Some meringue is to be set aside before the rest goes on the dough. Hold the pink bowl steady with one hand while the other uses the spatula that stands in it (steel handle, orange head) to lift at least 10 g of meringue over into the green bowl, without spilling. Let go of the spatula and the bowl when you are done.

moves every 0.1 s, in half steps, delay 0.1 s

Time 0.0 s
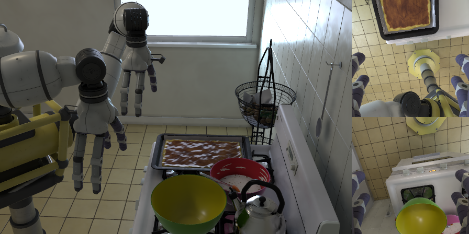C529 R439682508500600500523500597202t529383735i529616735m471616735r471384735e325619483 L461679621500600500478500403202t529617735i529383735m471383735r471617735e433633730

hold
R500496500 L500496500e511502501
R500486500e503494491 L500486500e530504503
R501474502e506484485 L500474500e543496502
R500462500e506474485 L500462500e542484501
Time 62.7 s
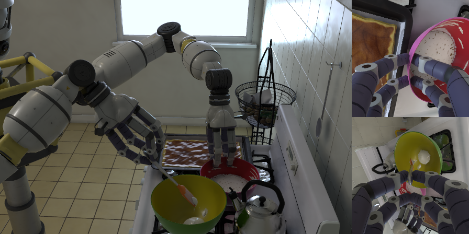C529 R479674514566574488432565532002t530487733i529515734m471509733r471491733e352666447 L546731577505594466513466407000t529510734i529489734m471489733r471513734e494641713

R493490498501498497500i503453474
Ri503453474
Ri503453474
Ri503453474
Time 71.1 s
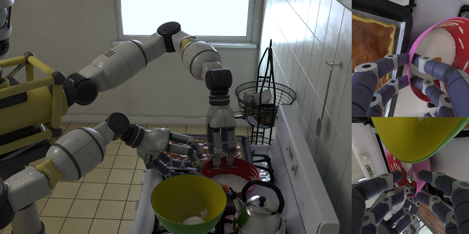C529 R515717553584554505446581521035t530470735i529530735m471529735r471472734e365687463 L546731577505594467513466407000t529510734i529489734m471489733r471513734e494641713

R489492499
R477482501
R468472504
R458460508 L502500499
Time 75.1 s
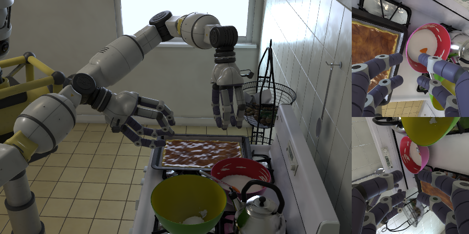C529 R489681554584554505446581521033t530471735i529530734m471529735r471471734e358665453 L552690587507594466519466408034t530530735i529471734m471470734r471529734e486628716

hold
hold
L499500503
hold
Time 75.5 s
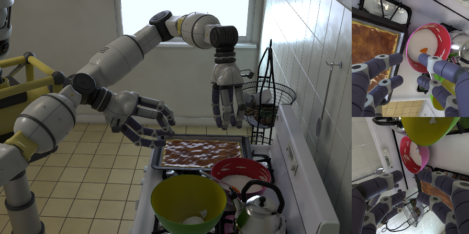C529 R489681554584554505446581521033t530471735i529530734m471529735r471471734e358665453 L552690587507594467519466408034t530530735i529471734m471470734r471529734e486628715

hold
hold
hold
hold
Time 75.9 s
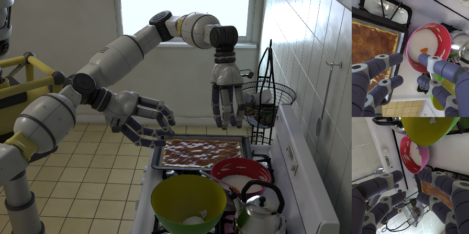C529 R489681554584554505446581521033t530471735i529530734m471529735r471471734e358665453 L552690588507594467520466408034t530530735i529471734m471470734r471529734e486629716

hold
hold
hold
hold
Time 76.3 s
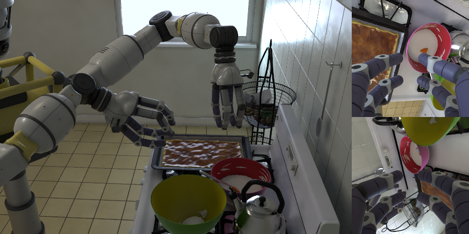C529 R489681554584554505446581521033t530471735i529530734m471529735r471471734e358665453 L552690588507594467520466408034t530530735i529471734m471470734r471529734e486628716

hold
hold
hold
hold
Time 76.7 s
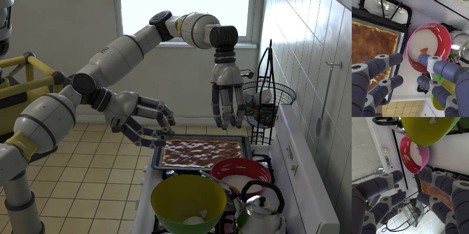C529 R489681554584554505446581521033t530471735i529530734m471529735r471471734e358665453 L552690588507594467520466408034t530530735i529471734m471470734r471529734e486628716

hold
hold
hold
hold
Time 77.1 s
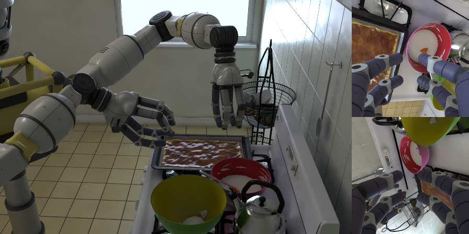C529 R489681554584554505446581521033t530471735i529530734m471529735r471471734e358665453 L552690588507594467520466408034t530530735i529471734m471470734r471529734e486628716

done
